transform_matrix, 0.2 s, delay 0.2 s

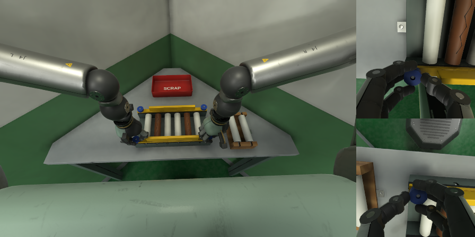R 358 -152 92, 0 0 -100, -16 99 0, 24, tips 0 -17 143, 23 5 141, 0 25 147, -23 5 141. L 357 168 93, 0 0 -100, -4 -100 0, 24, tips 0 17 144, 23 -7 143, 0 -25 147, -23 -7 143. Base. Head -2 59. Camera 123 -4 641, 51 -2 -86, -3 -100 0
right matrix: -0.987 -0.158 0.004 0.358 -0.158 0.987 0.004 -0.152 -0.004 0.003 -1.000 0.092; gripper: 0.024; thumb: 0.000 -0.017 0.143; index: 0.023 0.005 0.141; middle: 0.000 0.025 0.147; ring: -0.023 0.005 0.141
left matrix: 0.999 -0.037 0.005 0.357 -0.037 -0.999 -0.002 0.168 0.005 0.001 -1.000 0.093; gripper: 0.024; thumb: 0.000 0.017 0.144; index: 0.023 -0.007 0.143; middle: 0.000 -0.025 0.147; ring: -0.023 -0.007 0.143
base: 0.000 0.000 0.000
head: -0.034 1.027

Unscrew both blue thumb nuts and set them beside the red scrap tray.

right matrix: -0.473 -0.881 0.001 0.358 -0.881 0.473 0.004 -0.148 -0.004 0.001 -1.000 0.093; gripper: 0.010; thumb: 0.000 -0.007 0.140; index: 0.023 0.010 0.143; middle: 0.000 0.010 0.143; ring: -0.023 0.011 0.144
left matrix: 0.644 0.765 0.007 0.359 0.765 -0.644 -0.007 0.170 -0.001 0.010 -1.000 0.094; gripper: 0.010; thumb: 0.000 0.012 0.142; index: 0.023 -0.014 0.145; middle: 0.000 -0.013 0.144; ring: -0.023 -0.014 0.144
base: 0.000 0.000 0.001
head: -0.036 1.026
